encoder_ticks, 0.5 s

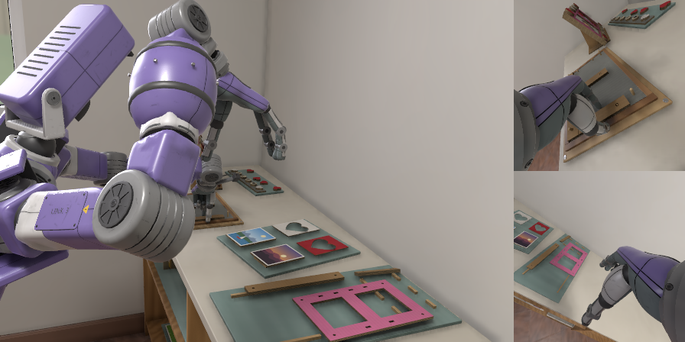R joints 140 59 -52 110 90 -115 48, 425 -258 447, 0 0 -100, 100 0 0, 96, tips 15 -12 123, 21 106 124, 4 106 125, -13 107 122. L joints 84 49 -51 68 29 -97 98, 569 491 30, 0 0 -100, 0 -100 0, 21, tips 15 -21 125, 15 -71 126, 6 -43 74, -10 -40 66. Torso joints 384. Base. Camera 157 -1030 661, 34 89 -29, 94 -35 4
3642,2716,1460,3299,3069,737,2596,96,15,-12,123,21,106,124,4,106,125,-13,107,122,3009,2605,1467,2816,2374,942,3164,21,15,-21,125,15,-71,126,6,-43,74,-10,-40,66,384,0,0,2048

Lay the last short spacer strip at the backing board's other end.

3642,2716,1460,3299,3069,737,2596,96,15,-12,123,21,106,124,4,106,125,-13,107,122,3030,2628,1471,2868,2381,921,3105,20,15,-22,125,14,-71,126,6,-43,74,-10,-40,66,384,0,0,2048
